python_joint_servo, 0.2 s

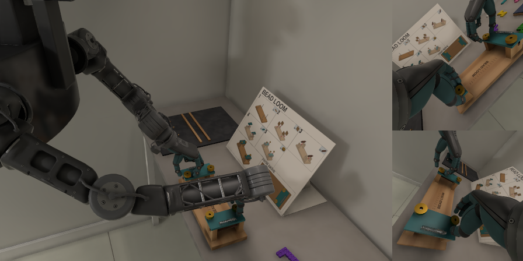R joints 60 11 -53 46 86 -83 -82, 616 -60 97, 0 0 -100, -25 97 0, 36, tips 15 21 124, 24 72 125, 6 72 126, -10 41 66. L joints 25 25 -56 120 0 -101 71, 440 72 98, 0 1 -100, -97 -26 0, 36, tips 15 -21 125, 23 -72 126, 7 -72 125, -10 -41 66. Torso joints 410. Base. Camera 586 -791 866, -11 82 -56, 99 14 0
right.servo_j([1.053, 0.195, -0.931, 0.801, 1.494, -1.441, -1.430])
right.gripper.move(0.036)
right.move_thumb(0.015, 0.021, 0.124)
right.move_index(0.024, 0.072, 0.125)
right.move_middle(0.006, 0.072, 0.126)
right.move_ring(-0.010, 0.041, 0.066)
left.servo_j([0.443, 0.437, -0.982, 2.099, -0.004, -1.770, 1.240])
left.gripper.move(0.036)
left.move_thumb(0.015, -0.021, 0.125)
left.move_index(0.023, -0.072, 0.126)
left.move_middle(0.007, -0.072, 0.125)
left.move_ring(-0.010, -0.041, 0.066)
torso.move(0.410)
base.move(0.000, 0.000, 0.000)

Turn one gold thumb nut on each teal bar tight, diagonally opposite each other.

right.servo_j([1.048, 0.201, -0.931, 0.811, 1.492, -1.439, -1.425])
right.gripper.move(0.027)
right.move_thumb(0.015, 0.025, 0.124)
right.move_index(0.024, 0.067, 0.125)
right.move_middle(0.006, 0.067, 0.125)
right.move_ring(-0.010, 0.040, 0.066)
left.servo_j([0.443, 0.437, -0.982, 2.098, -0.003, -1.770, 1.239])
left.gripper.move(0.025)
left.move_thumb(0.015, -0.027, 0.125)
left.move_index(0.023, -0.066, 0.126)
left.move_middle(0.007, -0.067, 0.125)
left.move_ring(-0.010, -0.041, 0.065)
